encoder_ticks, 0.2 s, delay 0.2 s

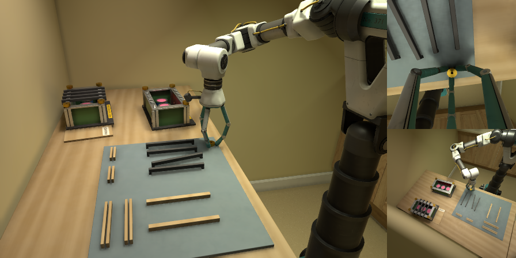R joints 34 70 -46 120 -110 89 -3, 364 -290 22, 0 0 -100, -69 -72 0, 23, tips 0 -16 200, 16 10 200, -17 10 200. Torso joints 421. Base. Camera 683 558 521, -26 -86 -44, -96 28 1
2435,2839,1522,3409,794,3062,2015,23,0,-16,200,16,10,200,-17,10,200,421,0,0,2048

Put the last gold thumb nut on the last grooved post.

2444,2843,1528,3414,804,3072,2016,6,0,-7,196,4,3,196,-5,3,195,421,0,0,2048
